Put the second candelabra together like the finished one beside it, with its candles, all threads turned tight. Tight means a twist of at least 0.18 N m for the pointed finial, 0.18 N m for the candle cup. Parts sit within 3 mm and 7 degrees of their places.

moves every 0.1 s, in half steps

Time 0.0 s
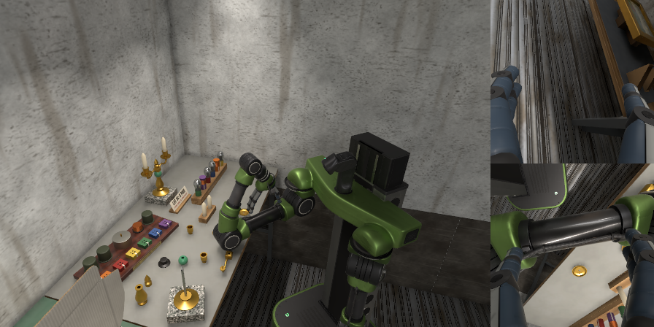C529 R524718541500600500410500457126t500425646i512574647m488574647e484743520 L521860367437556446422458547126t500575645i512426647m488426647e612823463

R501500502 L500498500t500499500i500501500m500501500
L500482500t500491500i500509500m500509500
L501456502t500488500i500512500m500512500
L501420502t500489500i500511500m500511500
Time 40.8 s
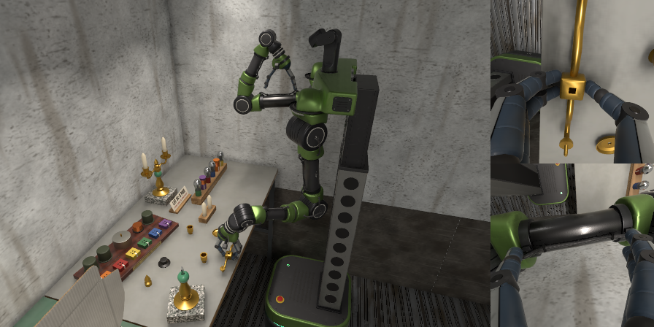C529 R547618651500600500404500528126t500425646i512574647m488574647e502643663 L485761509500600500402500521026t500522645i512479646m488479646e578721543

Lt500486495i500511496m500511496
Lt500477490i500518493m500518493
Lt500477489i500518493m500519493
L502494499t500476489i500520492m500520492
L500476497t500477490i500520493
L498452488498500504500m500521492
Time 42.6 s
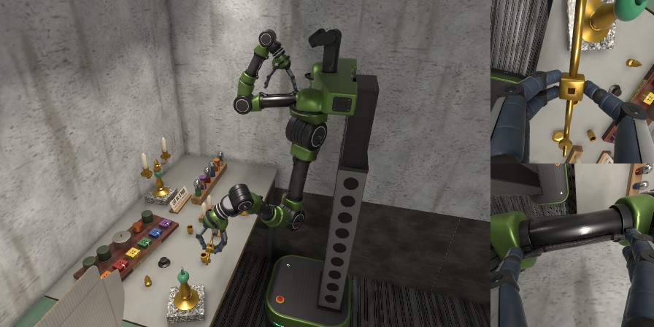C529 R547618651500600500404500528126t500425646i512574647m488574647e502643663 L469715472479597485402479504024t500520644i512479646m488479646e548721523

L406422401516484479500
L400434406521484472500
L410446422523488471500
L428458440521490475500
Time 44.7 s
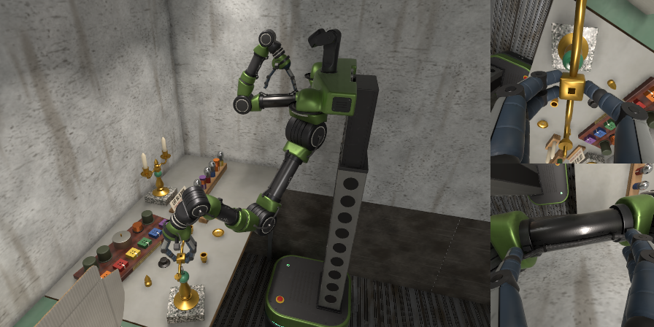C529 R546618651500600500404500528126t500425646i512574647m488574647e502643663 L449706449501600500400501491024t500520644i512480646m488479646e518702496

L506522479
hold
hold
hold
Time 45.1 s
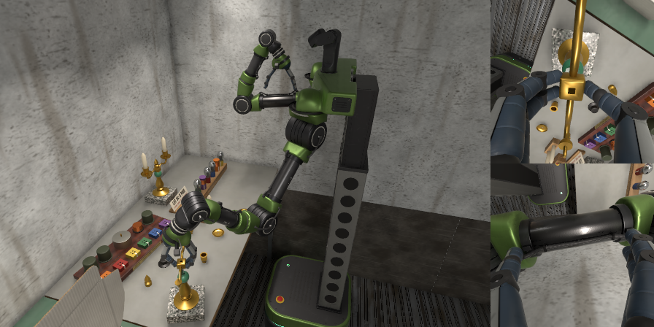C529 R546618651500600500404500528126t500425646i512574647m488574647e502643663 L450708447502600499400502490024t500520644i512480646m488479646e519702496

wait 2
L503498503
L503502503
L503504503
L503508503
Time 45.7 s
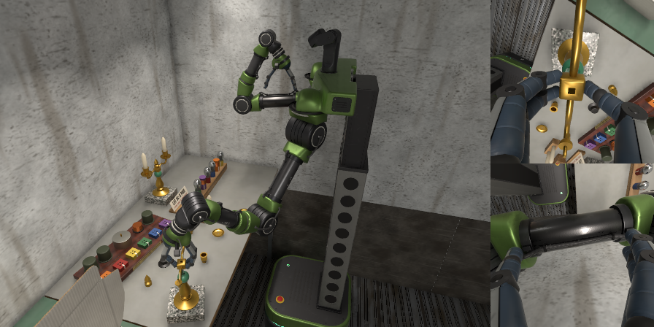C529 R546618651500600500404500528126t500425646i512574647m488574647e502643663 L450709447502600499400502490024t500520644i512480646m488479646e519702496

L501514502
L501522502
L501528502500498500500
L504530502500494500500
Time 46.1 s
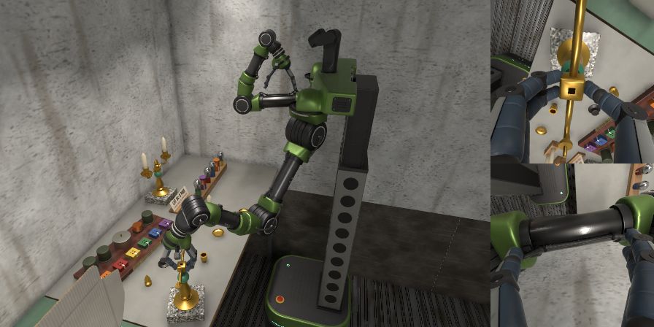C529 R546618651500600500404500528126t500425646i512574647m488574647e502643663 L449712447502600499401502490024t500520644i512480646m488479646e520703497

L504530502500488500500
L504528502498484501500
hold
hold
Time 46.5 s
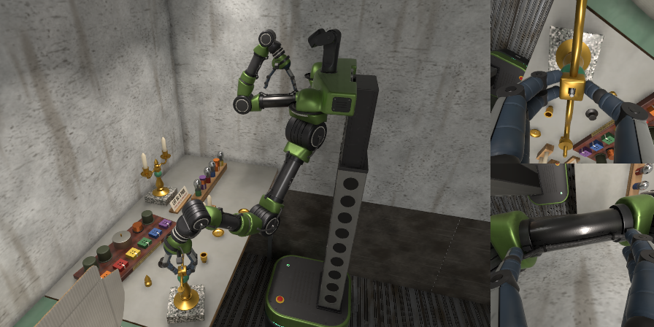C529 R546618651500600500404500528126t500425646i512574647m488574647e502643663 L449717447502600499401502484024t500521644i512480646m488480646e522705499

hold
L503498500
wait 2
L503500500t500483493i500516494m500516494
Lt500494498i500506498m500505498
Lt500501500i500499500m500499500
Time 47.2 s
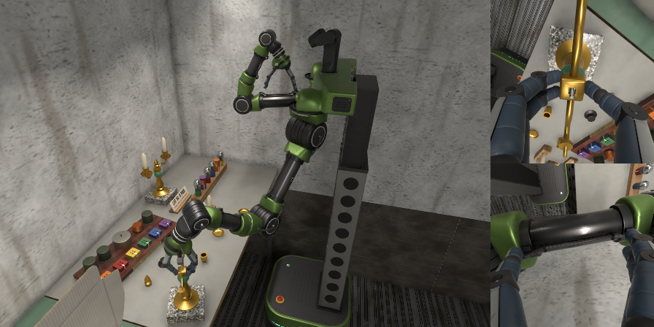C529 R547618651500600500404500528126t500425646i512574647m488574647e502643663 L449718447502600499402502483026t500522644i512479646m488479646e522706499

Lt500502500i500498500m500498500
Lt500503500i500497500m500497500
Lt500504500i500496500m500496500
Lt500505500i500495500m500495500
Lt500504501
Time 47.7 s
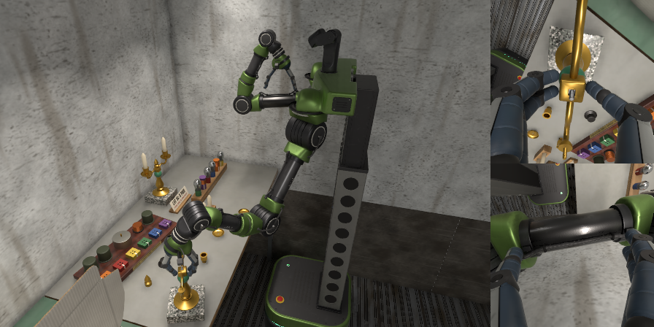C529 R546618651500600500404500528126t500425646i512574647m488574647e502643663 L450718447502600499402502483035t500526644i512475646m488474646e522706499

L503494503t500505501i500495500m500495500
L503478503t500504501i500496500
L503458503t500501500i500499500m500499500
L500438503
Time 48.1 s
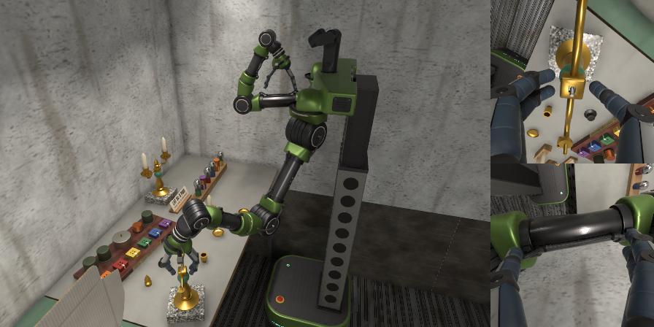C529 R546618651500600500404500528126t500425646i512574647m488574647e502643663 L450716447502600499402502482044t500531645i512470646m488470646e521705499

L495430507t500499500
L480428514
L463434525
L435448541500502500500
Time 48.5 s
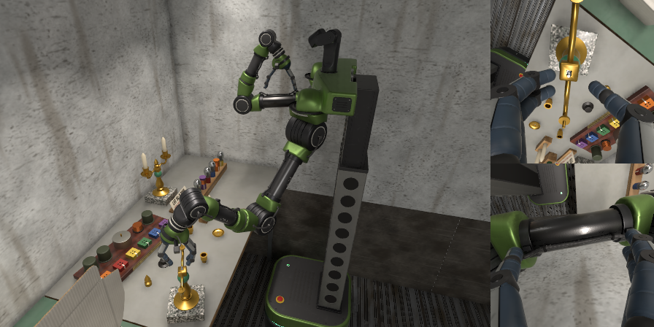C529 R547618651500600500404500528126t500425646i512574647m488574647e502643663 L447706448502600499402502483042t500530645i512471646m488471646e517701496

L411466555
L396494565501504502500
L393522568501504502500
L399554563501504502500
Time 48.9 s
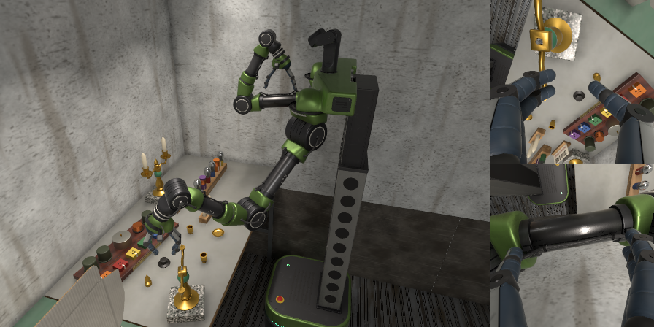C529 R546618651500600500404500528126t500425646i512574647m488574647e502643663 L432703457502600499401502484042t500530645i512471646m488471646e508696499

L411578555501504502500
L426598548500504503500
L436612542500504503500
L444620539500504503500
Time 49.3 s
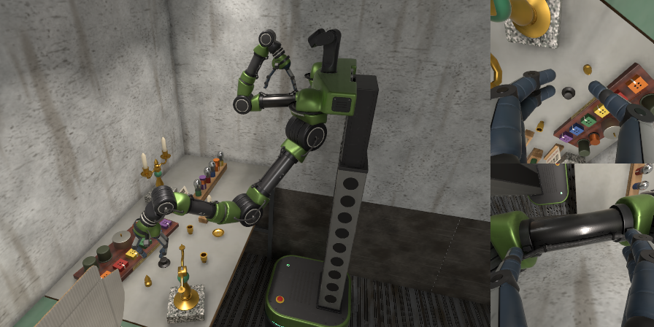C529 R546618651500600500404500528126t500425646i512574647m488574647e502643663 L419717465502600500401502486042t500530645i512471646m488471646e505697504

L445622537500504503500
L448620535500504503500
L450616534500504503500
L460598527
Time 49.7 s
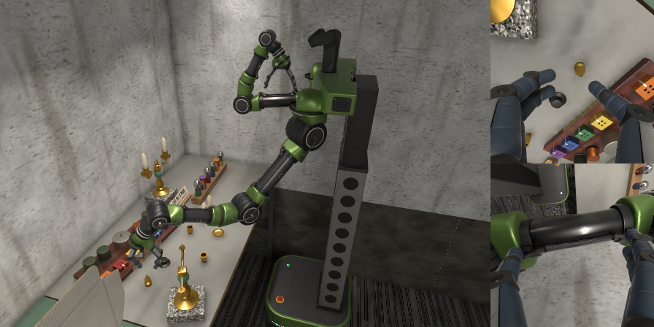C529 R546618651500600500404500528126t500425646i512574647m488574647e502643663 L411736470501600500401501488042t500530645i512471646m488471646e504698508

L469576523500502503500
L482546512
L491522508
hold
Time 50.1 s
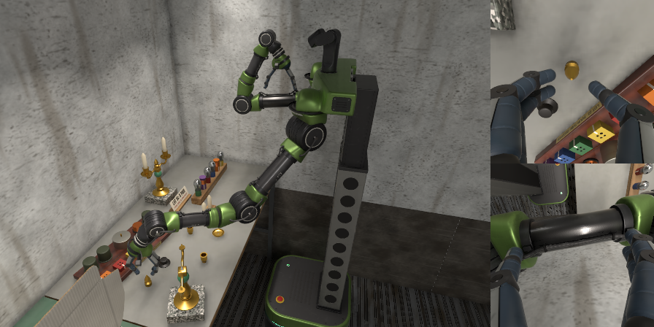C529 R546618651500600500404500528126t500425646i512574647m488574647e502643663 L406746472500600500401500489042t500530645i512471646m488471646e503697509

hold
hold
hold
L504522502
L504544502
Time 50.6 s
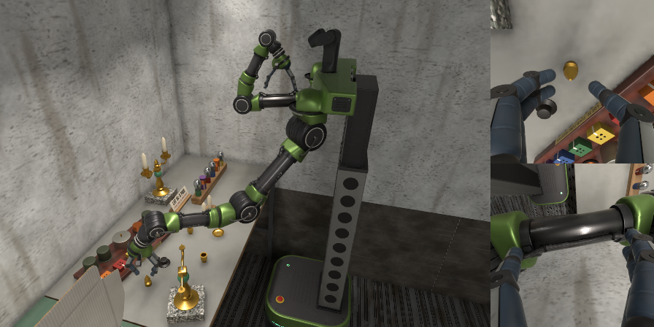C529 R546618651500600500404500528126t500425646i512574647m488574647e502643663 L406747473500600500401500489042t500530645i512471646m488471646e503697509

L504566502
L504572502
L504564502
L504552502
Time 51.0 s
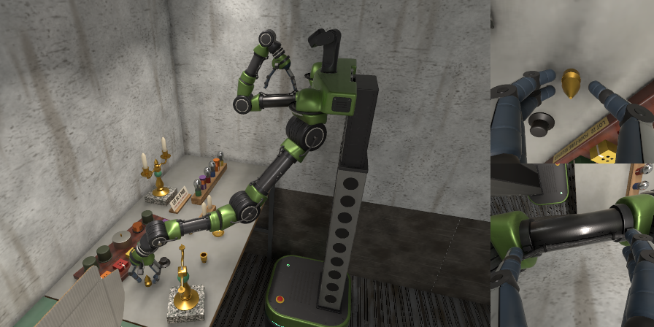C529 R546618651500600500404500528126t500425646i512574647m488574647e502643663 L406758473500600500401500489042t500530645i512471646m488471646e503697509

L504532502
hold
hold
hold
hold
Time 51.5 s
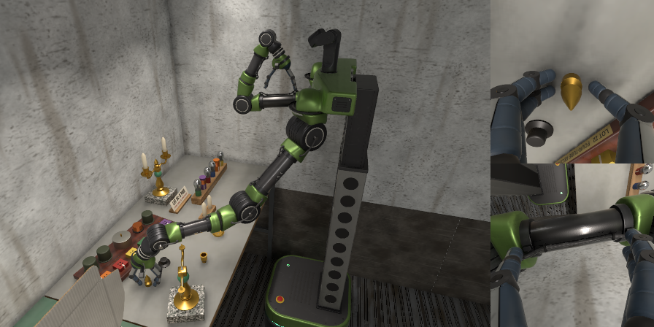C529 R547618651500600500404500528126t500425646i512574647m488574647e502643663 L406761473500600500401500489042t500530645i512471646m488471646e503697509

Lt500492500i500508500m500508500
Lt500488500i500511500m500511500
Lt500488500i500512500m500511500
Lt500499500i500501500m500501500
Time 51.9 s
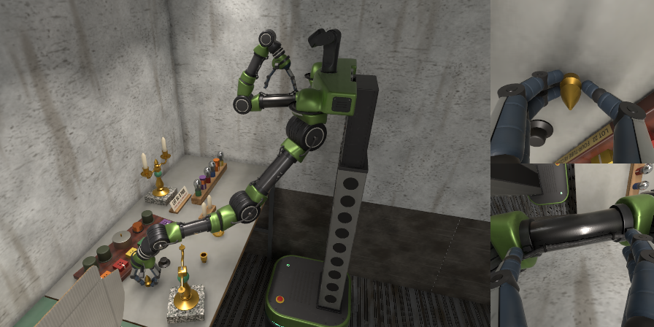C529 R546618651500600500404500528126t500425646i512574647m488574647e502643663 L406761473500600500401500489022t500520646i512481647m488481646e503697509

Lt500496498i500503499m500503499
Lt500492497i500505498m500506498
Lt500490497i500507498m500507498
Li500507498m500507498
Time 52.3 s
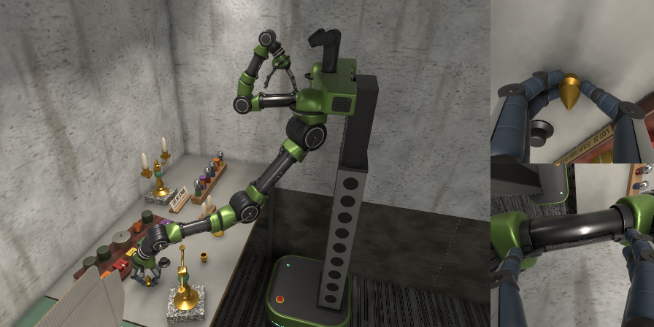C529 R547618651500600500404500528126t500425646i512574647m488574647e502643663 L407761473500600500401500489020t500518644i512481646m488481646e503697509

Li500508498
Lm500508498
Lt500492497
Lm500507498
hold
R504498502 L501496502
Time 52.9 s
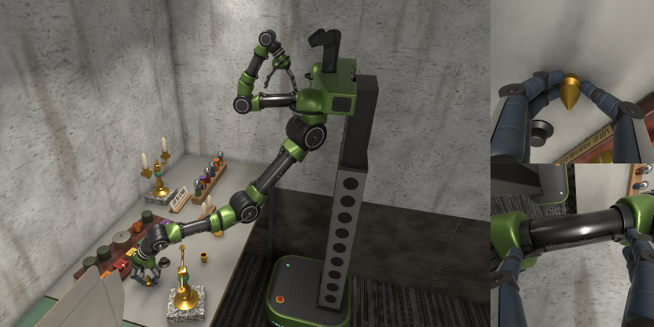C529 R547618651500600500404500528126t500425646i512574647m488574647e502643663 L406761473500600500401500489019t500518644i512482646m488482646e503697509

R504490502e500494500 L503488500e497488500
R504480502e500484500 L503478500e497476500
R504466502e500470500 L503462500e497462500
R504452502e500458500 L503448500e497450500
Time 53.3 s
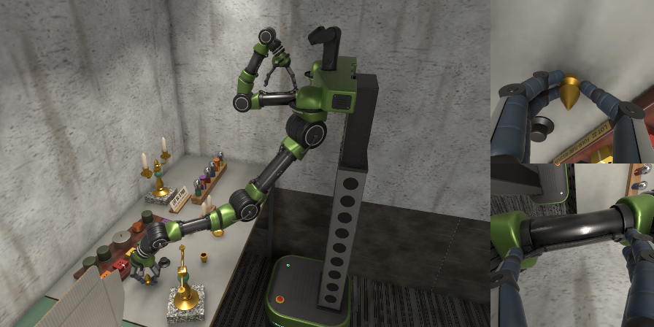C529 R546614651500600500404500528126t500425646i512574647m488574647e502640663 L406758473500600500401500489019t500518644i512482646m488482646e503695509

R504440502e500444500 L501434502e497444500
R504432502e498436501 L501426502e497442500
R504434502e500438500 L501430502e497442500
R504440502e500444500 L501436502e497442500
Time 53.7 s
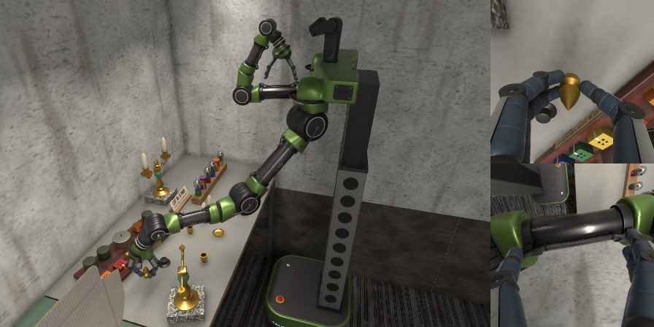C529 R547605651500600500404500528126t500425646i512574647m488574647e502631663 L406748473500600500401500489019t500518644i512482646m488482646e503687509

R504444502e500448500 L504442502e497442500
R504442502e500448500 L504440502e497440500
R504444502e500448500 L504440502e497438500
R504442502e500446500 L503438500e496436498
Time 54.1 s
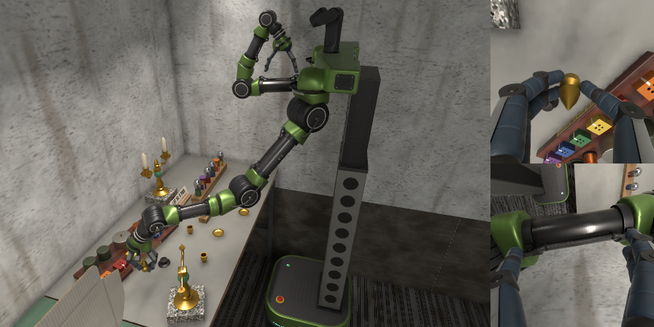C529 R546596651500600500404500528126t500425646i512574647m488574647e502622663 L406739473500600500401500489019t500518644i512482646m488482646e503678509

R504440502e500446500 L503436500e496436498
R503442503e500446500 L501438502e496436498
R503440503e500444500 L501436502e497438500
R504442502e500448500 L503440503e497440500
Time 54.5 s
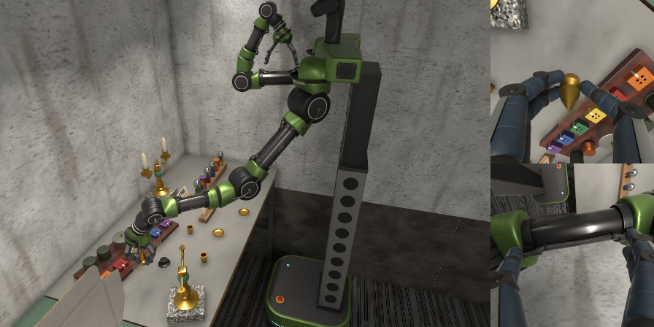C529 R546587651500600500404500528126t500425646i512574647m488574647e502613663 L406730473500600500401500489019t500518644i512482646m488482646e503669509

R504444502e500448500 L504442502e497440500
R504444502e500448500 L504442502e497438500
R504444502e500448500 L504440502e496436498
R504440502e500446500 L503436500e496436498
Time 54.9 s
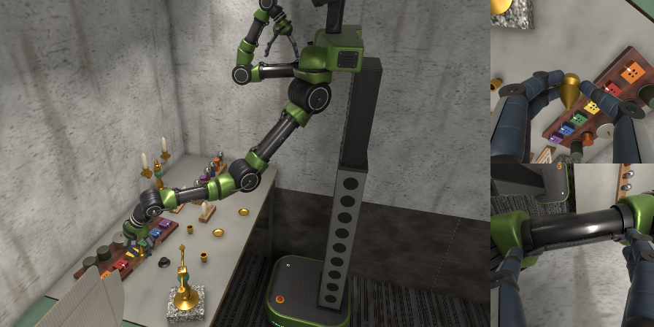C529 R546578651500600500404500528126t500425646i512574647m488574647e502604663 L406722473500600500401500489019t500518644i512482646m488482646e503661509

R505440503e500444500 L503436500e496438498
R505442503e500446500 L501440502e496438498
R505444503e500448500 L503440503e496440498
R504444502e500448500 L503440503e497440500
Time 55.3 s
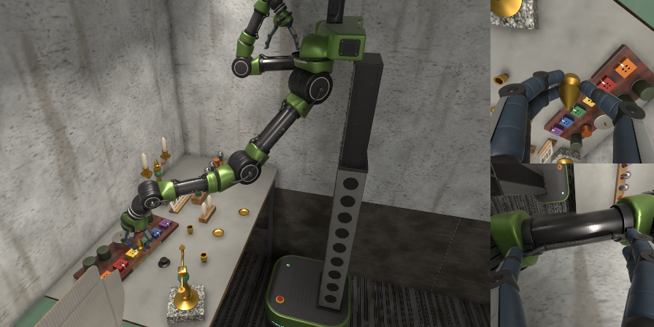C529 R546569651500600500404500528126t500425646i512574647m488574647e502595663 L406713473500600500401500489019t500518644i512482646m488482646e503652509

R504446502e502450499 L504442502e497440500
R504452502e502456499 L504448502e496438498
R504462502e502468499 L504458502e496444498
R504476502 L503472500e494460499
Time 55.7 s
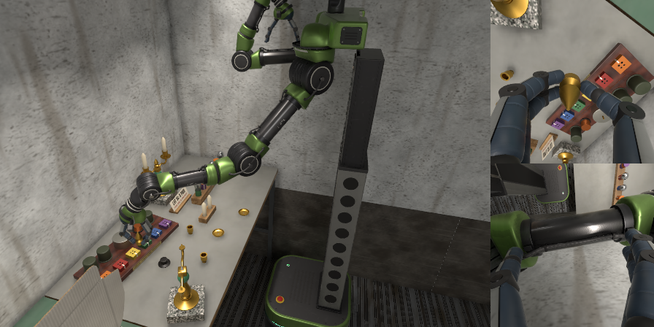C529 R546562651500600500404500528126t500425646i512574647m488574647e502588663 L406706473500600500401500489019t500518644i512482646m488482646e503643509

hold
hold
hold
L506494501
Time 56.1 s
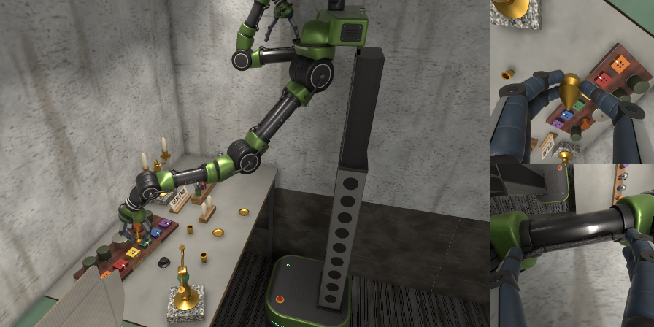C529 R546562651500600500404500528126t500425646i512574647m488574647e502586663 L406705472500600500401500489019t500518644i512482646m488482646e503641509

L526494491500496500500
L552492478500490500500
L585492461500482500500
L610492448500476500500
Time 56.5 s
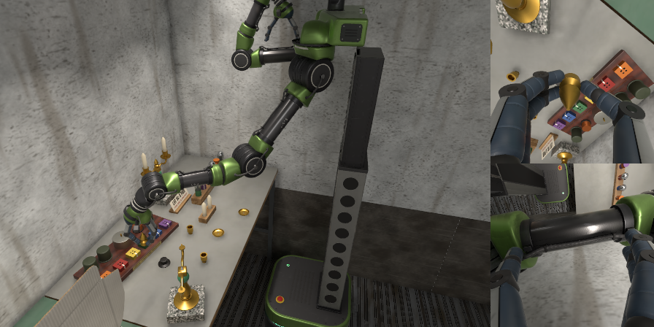C529 R546561651500600500404500528126t500425646i512574647m488574647e502586663 L414704469500600500401500484019t500518644i512482646m488482646e508645509

L627490440500472500500
L634490436500470500500
L634490436500470500500
L629492440500470500500
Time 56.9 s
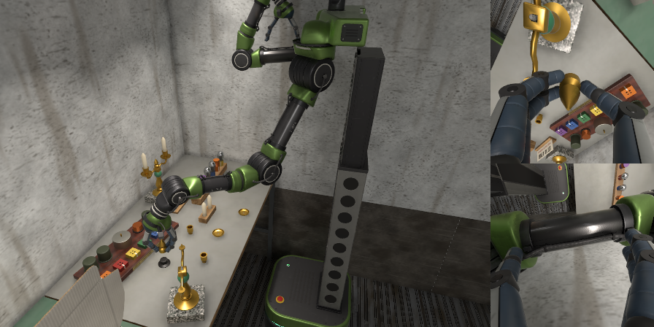C529 R547561651500600500404500528126t500425646i512574647m488574647e502586663 L433703459499600500405500469019t500518644i512482646m488482646e522653510

L611492450500474500500
L589494460499480498500
L556494474
L531496487
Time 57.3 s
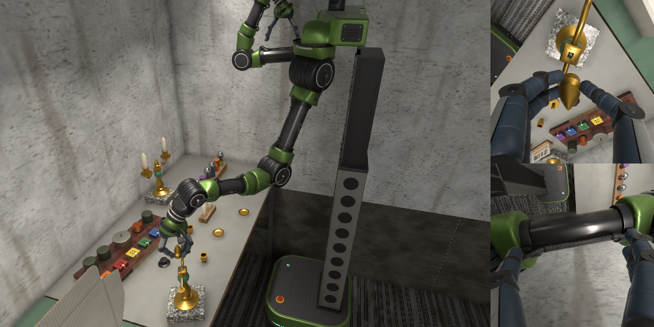C529 R547561651500600500404500528126t500425646i512574647m488574647e502586663 L446703453500600500409500459019t500518644i512482646m488482646e531658512

L513496497500498500500
L506496501500498500500
hold
hold
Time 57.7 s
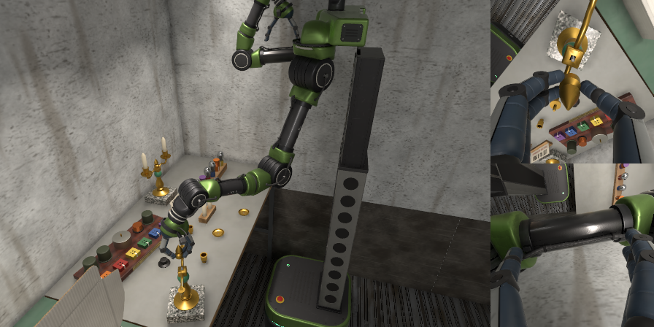C529 R546561651500600500404500528126t500425646i512574647m488574647e502586663 L447703452500600500409500458019t500518644i512482646m488482646e532658512

hold
L509506485
L516518472
L518526465
L516528472
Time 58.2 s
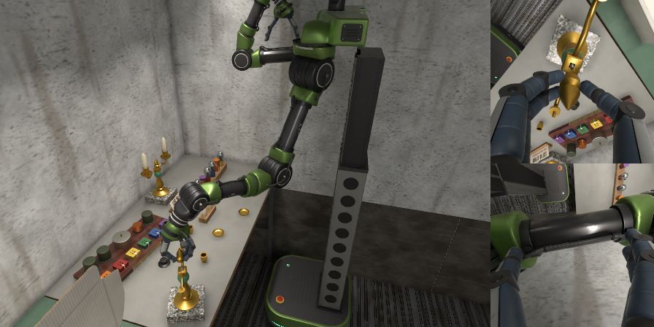C529 R546561651500600500404500528126t500425646i512574647m488574647e502586663 L448705449500600500409500458019t500518644i512482646m488482646e532658510

L510520481
hold
hold
Lt500493498i500508497m500508498
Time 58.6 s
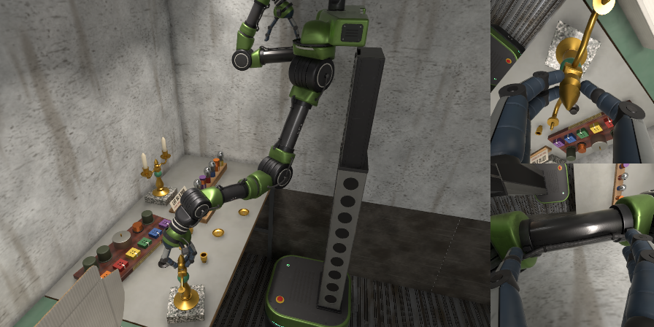C529 R546561651500600500404500528126t500425646i512574647m488574647e502586663 L449708447500600500409500458019t500518644i512482646m488482646e532657510

hold
hold
L503500500
L501502502
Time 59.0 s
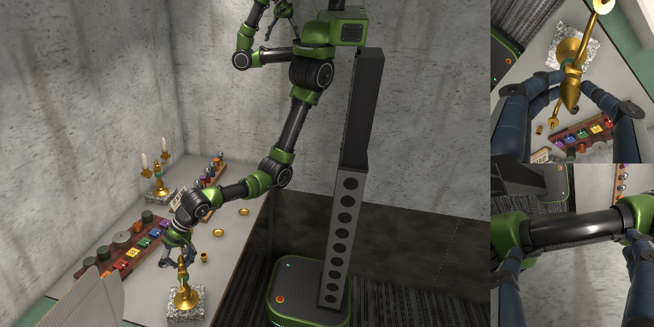C529 R546561651500600500404500528126t500425646i512574647m488574647e502586663 L449708447500600500409500458019t500519645i512482646m488482646e532657510

L503506503
L503508503
L503512503
L504514502
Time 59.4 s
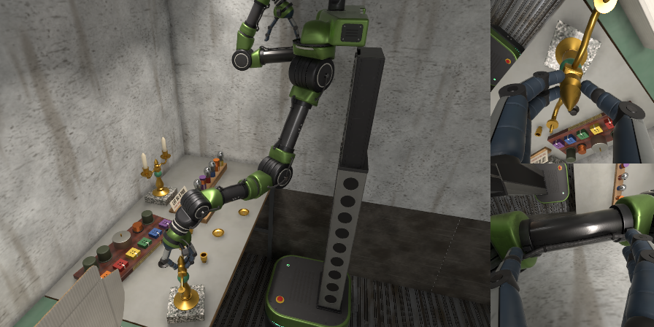C529 R546561651500600500404500528126t500425646i512574647m488574647e502586663 L449710447500600500409500458019t500519645i512482646m488482646e532657510

L503512500
L503506500
hold
hold
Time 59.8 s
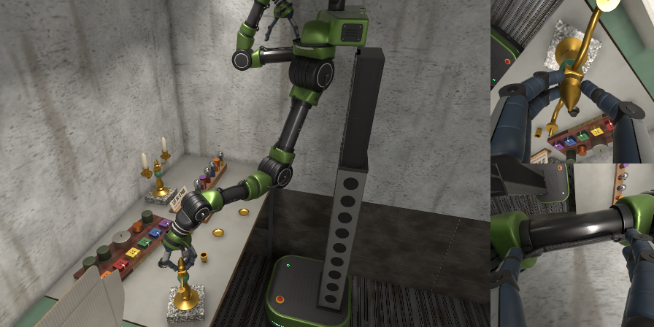C529 R546561651500600500404500528126t500425646i512574647m488574647e502586663 L449711447500600500409500458019t500519645i512482646m488482646e532657510

L504500502500540500500t500490497i500508498m500508497
L504500502500582500500t500486495i500511496m500511496
L504500502500622500500
L504500502500642500500t500485494i500512496m500511496
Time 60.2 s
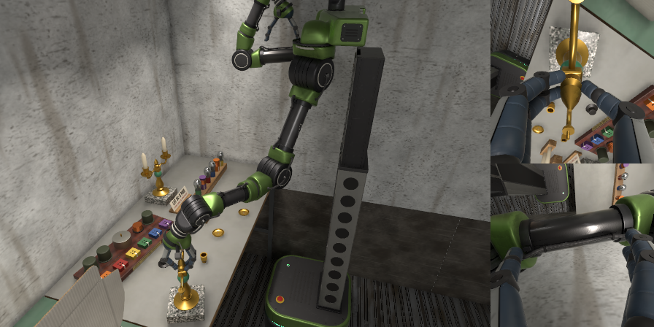C529 R546561651500600500404500528126t500425646i512574647m488574647e502586663 L449712447501600500400501497019t500519645i512483645m488483646e531656507

L504500502501654502500i500511496
L504500502501658502500
L504500502503660503500i500511496m500511496
L504500502503660503500t500484494i500512496m500512496
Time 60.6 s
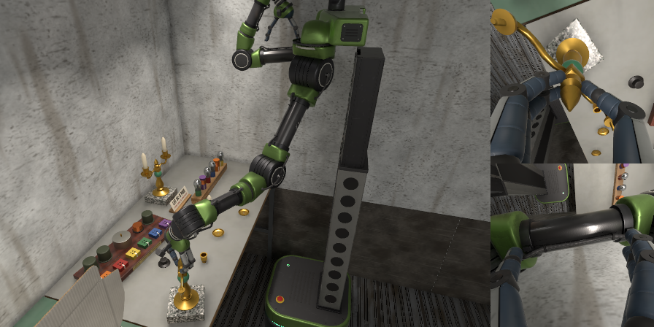C529 R547561651500600500404500528126t500425646i512574647m488574647e502586663 L449712447501600499429501571018t500519645i512483645m488483646e524649497

L504498502503660500500
L504500502503652500500t500487496i500509497m500509497
L504498502503618500500t500496499i500503499m500503499
L504498502503570500500t500501500i500499500m500499500
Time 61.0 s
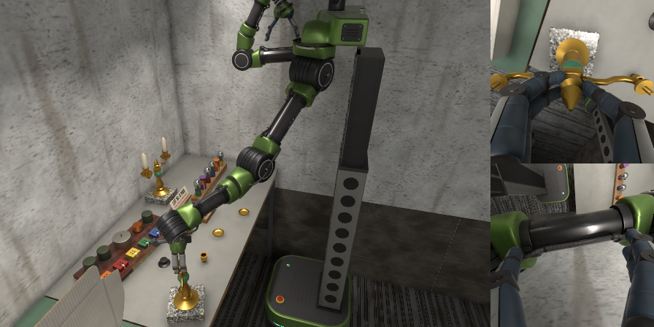C529 R547561651500600500404500528126t500425646i512574647m488574647e502586663 L449712447499600499495501600020t500520645i512483646m488483646e513637488

L503500503502494499500t500502500i500497500m500497500
L503500500502426499500
L503500500502378499500
L504496502501354502500
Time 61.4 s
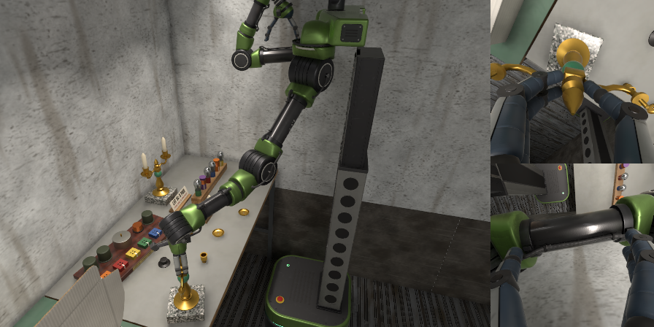C529 R546561651500600500404500528126t500425646i512574647m488574647e502586663 L449712447501600499463501593025t500522645i512481646m488481646e516640490

L504494505501346502500t500499499
L504494505501344502500
L503496503501342502500
L501496502500342503500
